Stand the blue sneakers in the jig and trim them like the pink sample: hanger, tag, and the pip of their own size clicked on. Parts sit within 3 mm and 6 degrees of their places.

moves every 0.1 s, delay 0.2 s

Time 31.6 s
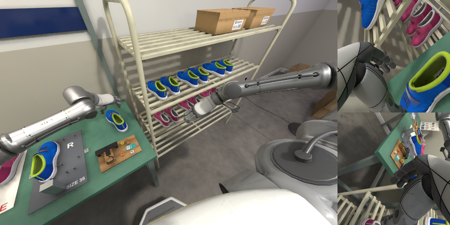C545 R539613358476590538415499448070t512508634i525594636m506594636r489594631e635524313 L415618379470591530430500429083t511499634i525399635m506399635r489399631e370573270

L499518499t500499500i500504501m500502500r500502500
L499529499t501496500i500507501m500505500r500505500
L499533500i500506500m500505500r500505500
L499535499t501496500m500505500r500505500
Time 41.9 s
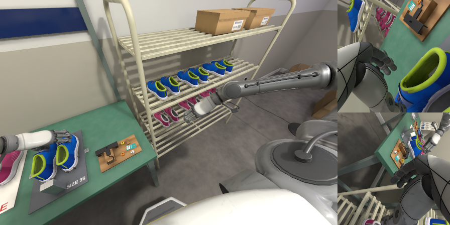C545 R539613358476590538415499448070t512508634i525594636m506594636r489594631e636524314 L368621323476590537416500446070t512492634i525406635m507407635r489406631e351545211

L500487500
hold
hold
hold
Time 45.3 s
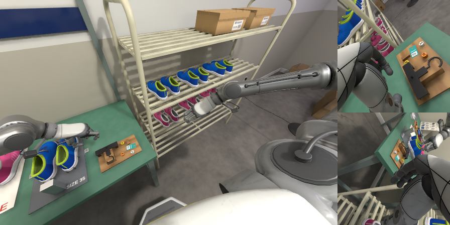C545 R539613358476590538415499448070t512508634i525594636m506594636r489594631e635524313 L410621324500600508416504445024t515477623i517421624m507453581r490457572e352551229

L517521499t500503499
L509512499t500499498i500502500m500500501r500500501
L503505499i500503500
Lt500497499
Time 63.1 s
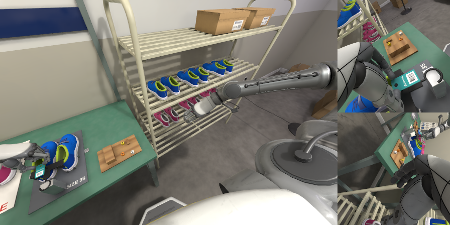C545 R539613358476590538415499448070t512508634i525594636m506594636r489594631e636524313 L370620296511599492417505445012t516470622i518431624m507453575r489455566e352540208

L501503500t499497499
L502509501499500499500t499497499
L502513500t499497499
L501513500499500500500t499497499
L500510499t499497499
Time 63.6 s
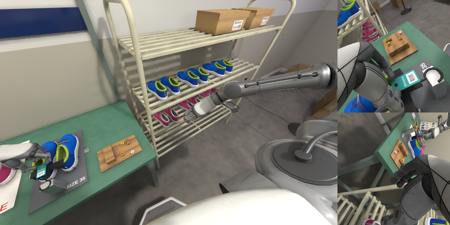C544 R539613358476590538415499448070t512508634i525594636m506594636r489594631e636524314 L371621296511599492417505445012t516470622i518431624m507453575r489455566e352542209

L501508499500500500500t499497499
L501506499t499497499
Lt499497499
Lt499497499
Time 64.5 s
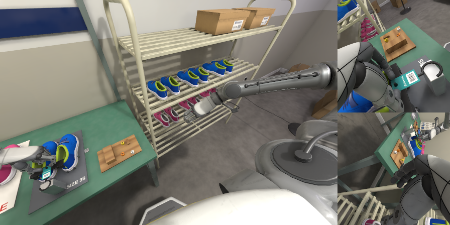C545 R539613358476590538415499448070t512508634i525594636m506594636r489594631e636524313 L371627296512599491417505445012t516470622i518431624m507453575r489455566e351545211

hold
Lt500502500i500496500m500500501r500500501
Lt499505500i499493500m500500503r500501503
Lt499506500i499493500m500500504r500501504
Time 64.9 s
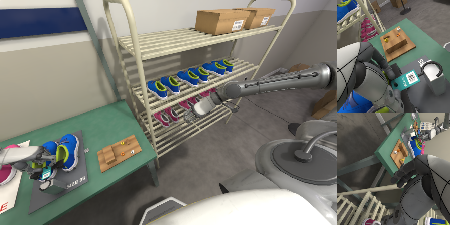C545 R539613358476590538415499448070t512508634i525594636m506594636r489594631e636524313 L371627296512599491417505445014t516471622i518429624m507453575r489455566e351545211

Lt499503500
Lm500500502r500500502
hold
hold
hold
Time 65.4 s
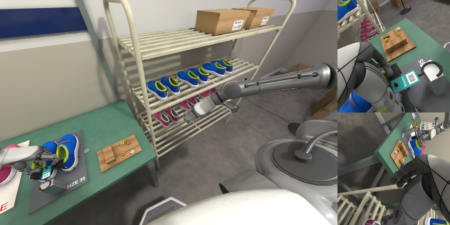C545 R539613358476590538415499448070t512508634i525594636m506594636r489594631e636524313 L371627296512599491417505445022t515476622i517422624m507453580r489456571e351545211

L501491499
L503483500500499500500t500498500i500503500
L511483506500494501500t500499499i500502499
L521489512500489502500t500497499i500504498m500500499r500500499e500492502
L528495517500485502500t500499500i500502500m500500501r500501500e500494504
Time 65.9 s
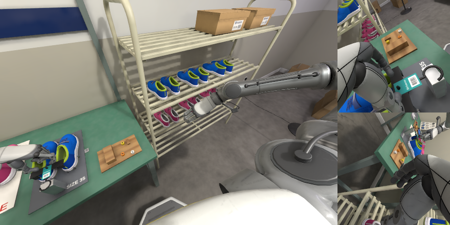C545 R539613358476590538415499448070t512508634i525594636m506594636r489594631e636524314 L373623297511599491418504442020t516475622i517424624m507453580r489456571e352542210

L532500519501483502500i500500501m500500501e500496504
L534503520501482503500t500498500i500502500m500500499r500500499
L535502520501482503500t500499500i500501500m500499500r500500501
L536502521501481502500t500499500i500502500r500500501
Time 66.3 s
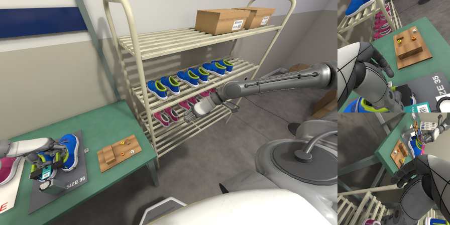C545 R539613358476590538415499448070t512508634i525594636m506594636r489594631e636524313 L383622304510599492431501427018t516474622i517426624m507453580r489457571e352540211

L535502521502481502500t500498500i500503500m500500499r500500499
L536502521502482502500t500499500i500501500m500500501r500499500
L536503520502482503500t500499500i500499500m500500501
L535503520501482503500r500500501
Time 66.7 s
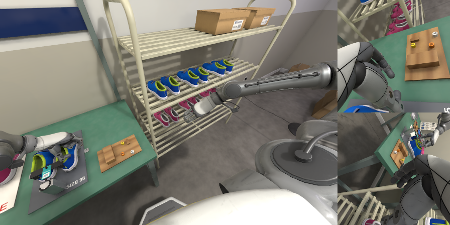C545 R539613358476590538415499448070t512508634i525594636m506594636r489594631e635524313 L397623313508600495453499412015t516472622i518429624m507453579r489457570e351543215

L534503521502481503500
L534503522502481503500
L534504521501481503500
L535507522501482502500
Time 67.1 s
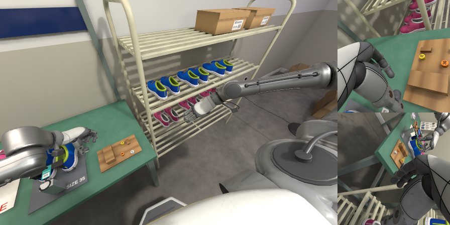C545 R539613358476590538415499448070t512508634i525594636m506594636r489594631e635524313 L411624322505600498477499403015t516471622i518427624m507453580r489456571e352558225

L536512522501482502500
L533521519501484503500
L528527516501488503500
L520526511501492502500
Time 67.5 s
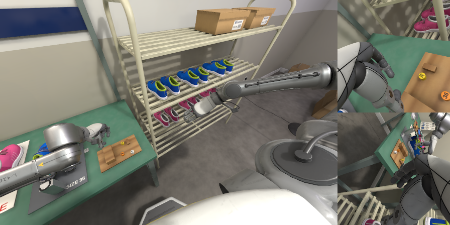C545 R539613358476590538415499448070t512508634i525594636m506594636r489594631e635524313 L425628332503600499503499400015t516471622i518427624m507453580r489456571e358577242

L512520506500495501500e515518513
L505511502e507507507
hold
hold
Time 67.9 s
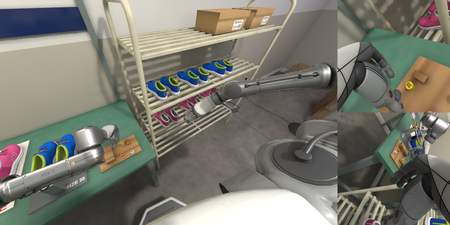C545 R539613358476590538415499448070t512508634i525594636m506594636r489594631e635524313 L432638336500600499514499401015t516471622i518427624m507453580r489456571e368590253

hold
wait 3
L499499498
hold
L499499499
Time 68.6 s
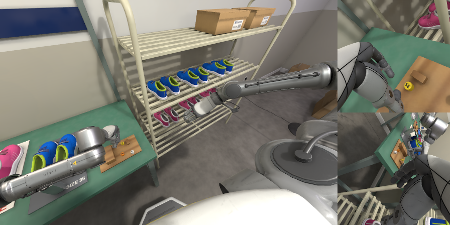C545 R539613358476590538415499448070t512508634i525594636m506594636r489594631e635524313 L433638336500600500514499401015t516471622i518427624m507453580r489456571e368590253

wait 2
L500501499500497500500
L502503499500493500500
L503505500501489500500
L504506501501485500500
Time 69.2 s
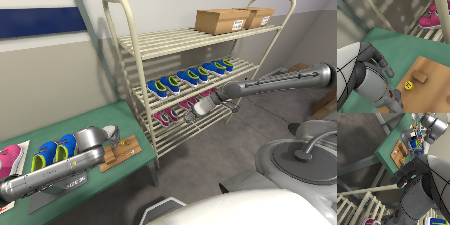C545 R539613358476590538415499448070t512508634i525594636m506594636r489594631e635524313 L432638336500600499515499401015t516471622i518427624m507453580r489456571e368591253

L505508500500483500500
L505508500500482500500
L505507500500484501500e518515512
L504507500500486501500e516512512
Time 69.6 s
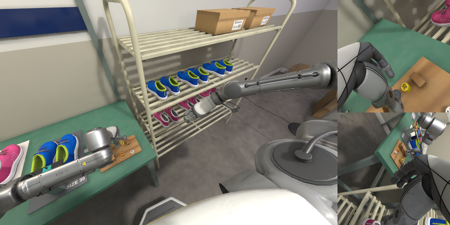C545 R539613358476590538415499448070t512508634i525594636m506594636r489594631e635524313 L434641337501600500534500406015t516471622i518427624m507453580r489456571e374597256

L502508500500490500500e512509507
L501510500500494500500
L500510499
L500509498
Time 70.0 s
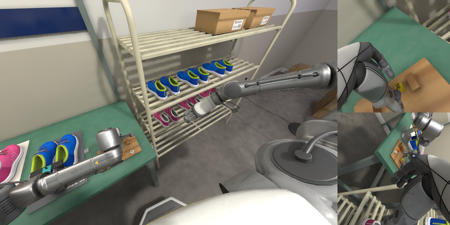C545 R539613358476590538415499448070t512508634i525594636m506594636r489594631e635524313 L436645337501600500552500415015t516471622i518427624m507453580r489456571e380603259

L500505499
hold
hold
Lt500499500i500502500
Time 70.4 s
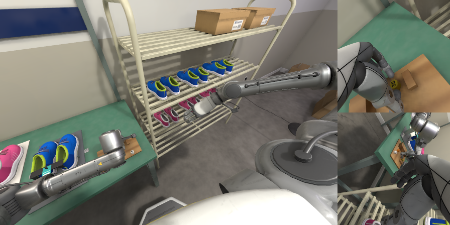C545 R539613358476590538415499448070t512508634i525594636m506594636r489594631e635524313 L436649337500600500554500416015t516471622i518427624m507453580r489456571e381605259

Lt501495500i501505500
hold
Lt501495500i501505500
Lt501496500i500505500
Lt501496500i500505500
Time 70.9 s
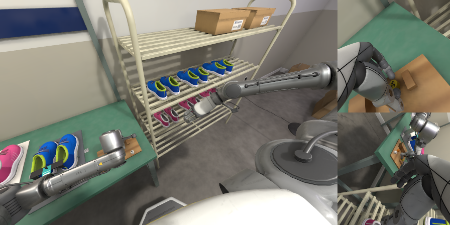C545 R539613358476590538415499448070t512508634i525594636m506594636r489594631e635524313 L436649337500600500554500416009t517468622i518431624m507453580r489456571e381605259

Lt500499500i500501499
Lt500497499i501504498m500500499r500500499
Lt500494498i501506497m500500496r500500497
Lt500493498i501507497r500500497
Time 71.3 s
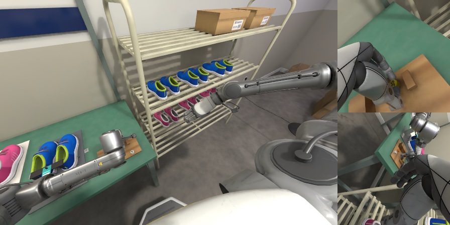C545 R539613358476590538415499448070t512508634i525594636m506594636r489594631e635524313 L436649337500600500554500416005t517465622i518434624m507453580r489456571e381605259

Lt501493498m500500497r500500497
Lt500493498m500500497r500500497
Lt500493498m500500497r500500497
Lt500494498m500500497r500500497
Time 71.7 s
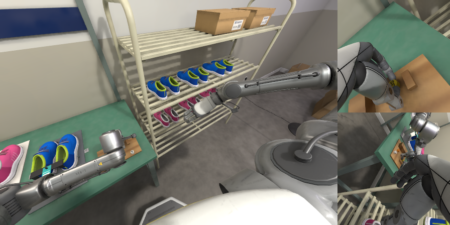C545 R539613358476590538415499448070t512508634i525594636m506594636r489594631e635524313 L436649337500600500554500416004t517464622i519435623m507453576r489456568e381605259

Lt500494498m500500497r500499497
L499498499
L499489498t500494498m500500497r500499497
L497480497500501500500
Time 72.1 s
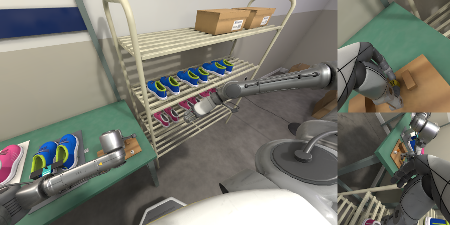C545 R539613358476590538415499448070t512508634i525594636m506594636r489594631e635524313 L436649337500600500554500416004t517464622i519435623m507453572r489456564e381605259

L488475492500507500500t500494498m500499497r500499498
L477475487500513500500e468472480
L469477482500518500500e461465469
L467479480500519499500e462462463
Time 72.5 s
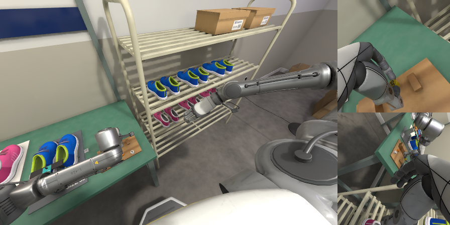C545 R539613358476590538415499448070t512508634i525594636m506594636r489594631e635524313 L433641335500600500549500413004t517464622i519435623m507452569r489455561e374599255

L467480480500519499500
L468479481500519500500
L468480481500520500500
L467480481500520499500t500494498r500499500
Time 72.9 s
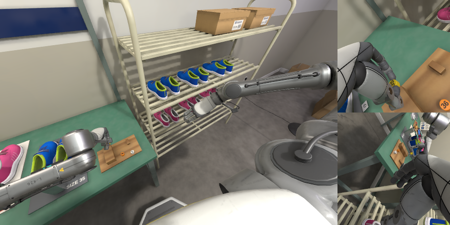C545 R539613358476590538415499448070t512508634i525594636m506594636r489594631e636524313 L421633329500600500527500404004t517464622i519435623m507452568r489454561e363587243

L467480480500519499500t500494498
L467480480500519500500t500494498
L468482481500519500500t500494498
L467483482499519500500t500494499
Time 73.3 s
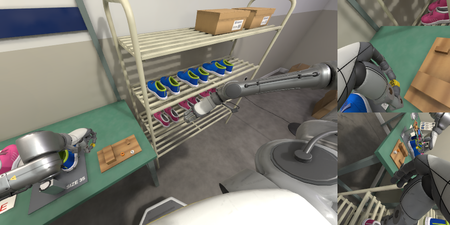C545 R539613358476590538415499448070t512508634i525594636m506594636r489594631e635524313 L408625321500600500499500400004t517464622i519435623m507452568r489454561e353568225

L467488481499519499500t500494499
L467493481500519499500t500494498
L467497481500519500500t500493498
L467499481500519500500t500493498
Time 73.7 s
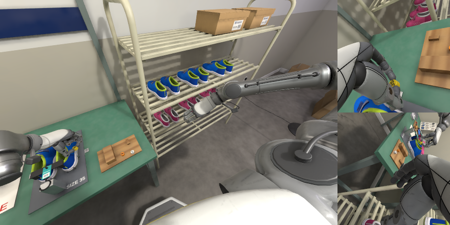C545 R539613358476590538415499448070t512508634i525594636m506594636r489594631e635524314 L395619314500600499471499404004t517464622i519435623m507452568r489453561e351547212

L468500481499519500500t500494498
L469500481499519500500t500494498
L471500482499519500500t500494498
L473500483499518500500t500494498
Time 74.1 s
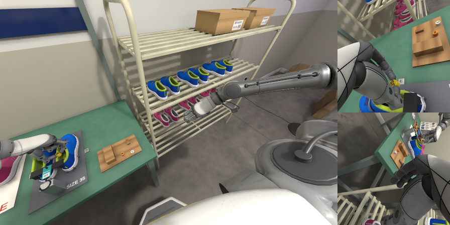C544 R539613359476590538415499448070t512508634i525594636m506594636r489594631e635524314 L381618306500600500447500415004t517464622i519435623m507452568r489453561e353536206

L479501486499514500500t500494498
L486501490499510500500t500494498
L494500494t500494498
L499499497499502500500t499494498
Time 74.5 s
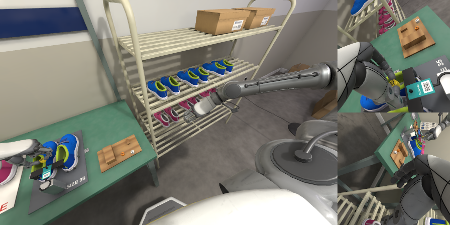C545 R539613358476590538415499448070t512508634i525594636m506594636r489594631e636524314 L370618300500600501428500430004t517464622i519435623m507452568r489453561e353534204

Lt499494498
Lt499494498
Lt499494498
Lt499494498
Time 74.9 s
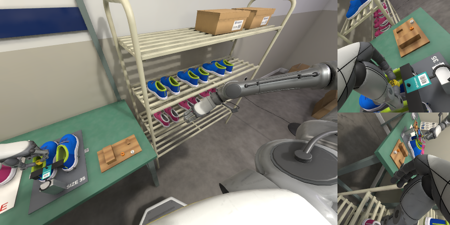C545 R539613358476590538415499448070t512508634i525594636m506594636r489594631e636524314 L368619299500600500425500434004t517464622i519435623m507452568r489453561e353535204

L501500499t499494498
L502500500t499494498
Lt499494498
L501499499t499494498
Lt499494498
Lt499494498
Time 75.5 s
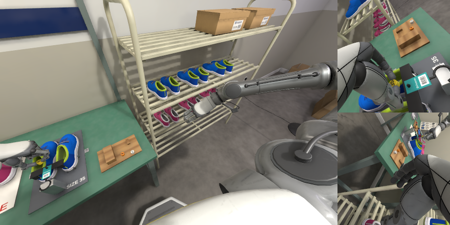C545 R539613358476590538415499448070t512508634i525594636m506594636r489594631e636524314 L368619299500600500425500434004t517464622i519435623m507452568r489453561e353535205

L502501497500501500500t499494498
L505505494500503500500t499494498
L507508492501505500500t499494498
L507509491501505500500t499494498
L505509493t499494498
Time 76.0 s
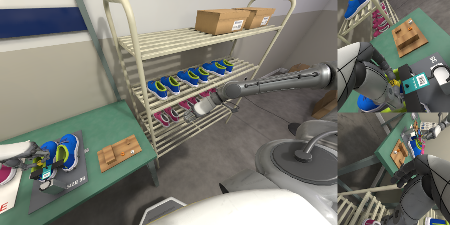C545 R539613358476590538415499448070t512508634i525594636m506594636r489594631e636524314 L369620298500600499424500435004t517464622i519435623m507452568r489453561e353535204

L502508497500501501500t499494498
L501507499t499494498
L501506499t499494498
L499504500t499494498e499501506
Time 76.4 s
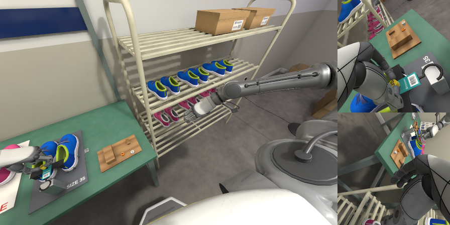C544 R539613358476590538415499448070t512508634i525594636m506594636r489594631e636524314 L371624296499600500421500439004t517464622i519435623m507452568r489453561e353536204

L498502502t499494498
L497499503t500497499i501503499
L499499501t500499500i500501500
Lt500501500i500499500
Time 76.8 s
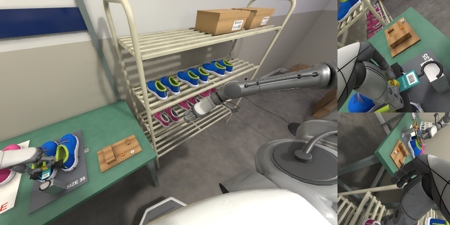C545 R539613358476590538415499448070t512508634i525594636m506594636r489594631e636524314 L370626296499600500421500439004t517464622i519435623m507452568r489453561e353537205

hold
Lt500501500i500499500
Lt500501500i500499500
Lt499504500i499495500
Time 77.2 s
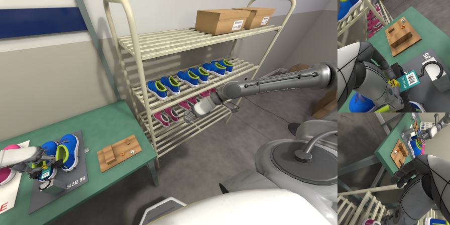C545 R539613358476590538415499448070t512508634i525594636m506594636r489594631e636524314 L370626297499600500421499439007t517465622i519433624m507452568r489453561e353537205

Li499496500
Lm500501504r500502504
Li500499500m500502508r500501506
Lt500501500m500502508r500501506
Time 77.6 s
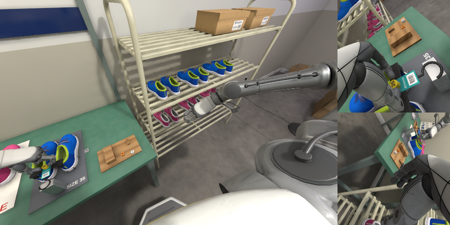C545 R539613358476590538415499448070t512508634i525594636m506594636r489594631e636524314 L370626297499600500421499439012t517469622i518429624m507452568r489453561e353537205

Lm500500507r500501506
hold
Lr500501503
Lm499500501
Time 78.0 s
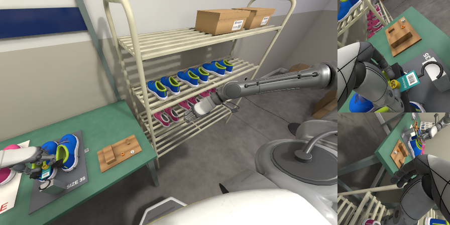C545 R539613358476590538415499448070t512508634i525594636m506594636r489594631e636524314 L370626297499600500421499439013t516470622i518428624m507454577r489455568e353537205

L501499499500494500500
L500500499500483500500m500500501
L500500499500474500500
L500499498500471500500
